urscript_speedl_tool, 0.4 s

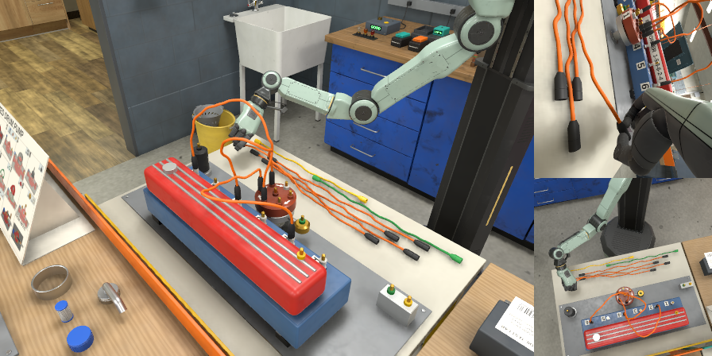R -117 759 1238, -53 85 5, -17 -5 -98, 2, tips 21 41 129, 24 71 130, 8 54 76, -14 52 67. Base. Camera 1618, 0 59 81, 100 1 0

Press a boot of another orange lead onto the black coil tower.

speedl(in_tool([-0.052, 0.031, -0.061, -0.08, 0.45, 1.12]), a=5)
rq_move(254)
set_thumb([0.002, 0.001, -0.003])
set_index([0.000, -0.001, -0.002])
set_middle([0.000, 0.000, 0.000])
set_ring([0.000, 0.000, 0.000])
set_base([0.000, 0.000, 0.000])
